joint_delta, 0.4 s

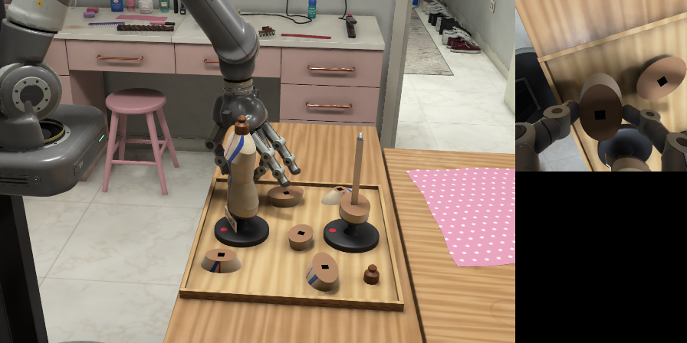R joints -37 18 -21 128 -1 39 17, 461 127 87, 4 -1 -100, 95 -31 4, 48, tips 0 -37 176, 30 112 167, 0 34 178, -30 112 167. Torso joints 775. Camera 615 -1106 722, -9 88 -46, 99 10 1

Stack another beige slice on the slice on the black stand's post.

R569477506400437643304485t500514497i500487508m500478494r500487508
